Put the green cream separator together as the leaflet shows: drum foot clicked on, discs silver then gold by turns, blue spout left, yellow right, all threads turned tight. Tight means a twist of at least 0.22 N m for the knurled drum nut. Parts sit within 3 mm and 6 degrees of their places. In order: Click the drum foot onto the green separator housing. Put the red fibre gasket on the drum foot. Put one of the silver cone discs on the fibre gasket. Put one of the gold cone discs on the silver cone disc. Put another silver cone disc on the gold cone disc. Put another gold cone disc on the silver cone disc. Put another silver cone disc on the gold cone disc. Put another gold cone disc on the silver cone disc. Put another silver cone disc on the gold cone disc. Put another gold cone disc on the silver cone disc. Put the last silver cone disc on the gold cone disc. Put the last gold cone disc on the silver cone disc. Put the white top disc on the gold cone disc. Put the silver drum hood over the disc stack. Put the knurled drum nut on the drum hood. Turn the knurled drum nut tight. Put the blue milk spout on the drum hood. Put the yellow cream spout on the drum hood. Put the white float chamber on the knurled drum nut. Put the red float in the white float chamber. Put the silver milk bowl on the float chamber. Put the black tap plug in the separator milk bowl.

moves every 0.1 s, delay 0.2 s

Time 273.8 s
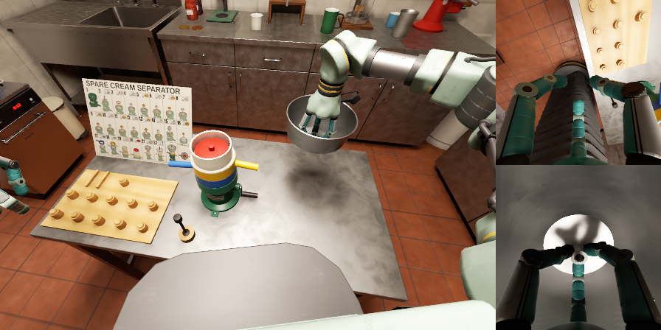C551 R545608369500600500468500405017t500485645i515508646m486508645e595545318 L385589301500600500494500600037t500526646i523487647m477487646e352542239 E494550

R451469485
R451471485
R450472485
R449475485
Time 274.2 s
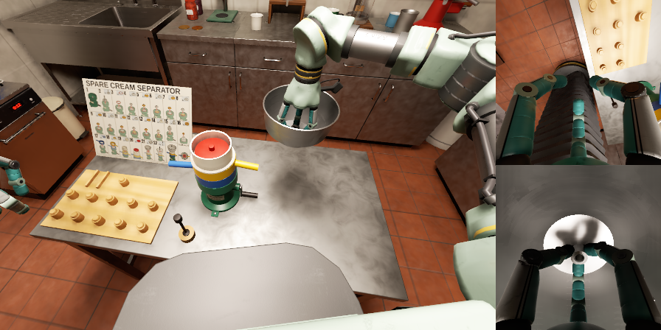C551 R527598364500600500468500405017t500485645i515508646m486508645e585539322 L385590301500600500494500600037t500526646i523487647m477487646e352542239 E494550

R448477484
R448480484
R447483483
R446488483
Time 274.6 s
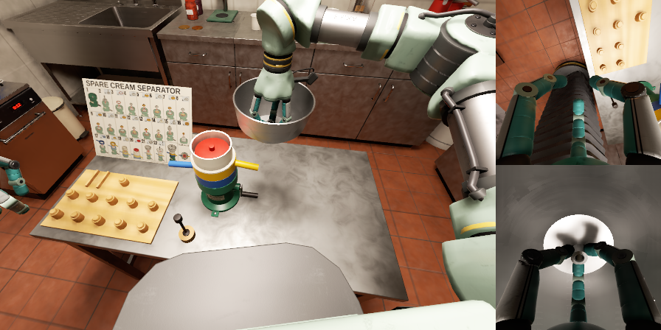C551 R508590360500600500468500405017t500485645i515508646m486508645e571534326 L385590301500600500494500600037t500526646i523487647m477487646e352542239 E494550

R445492483
R446497483
R447502484
R454506485
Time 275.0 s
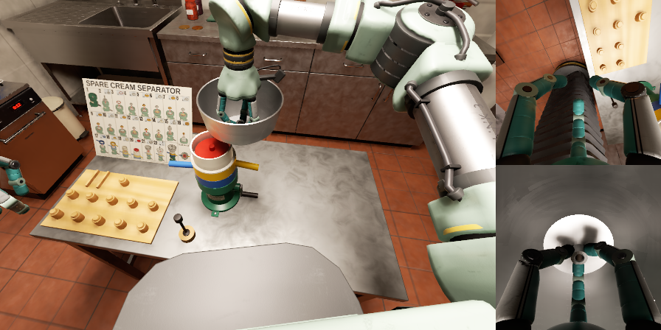C551 R488587354500600500468500405017t500485645i515508646m486508645e554532328 L385590301500600500494500600037t500526646i523487647m477487646e352541239 E494550

R464507488
R478505492
R491502496
hold
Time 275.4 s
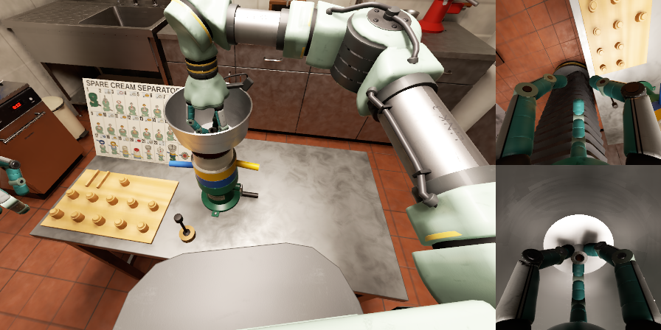C551 R474590350500600500468500405017t500485645i515508646m486508645e541534328 L385590301500600500494500600037t500526646i523487647m477487646e352541240 E494550

hold
hold
hold
R501500499499500499500
